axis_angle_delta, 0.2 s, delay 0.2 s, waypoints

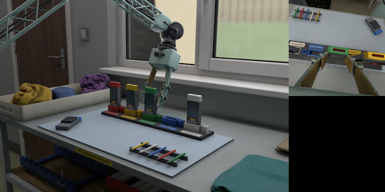R 652 -544 108, -41 0 -91, 0 100 0, 71. Base. Camera -414 -1410 439, 74 64 -22, 65 -76 0

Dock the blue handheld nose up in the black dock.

position: -2.4 0.0 4.7; rotation: -0.25 -0.96 -0.10 0.3
base: 0.0 0.0 0.0
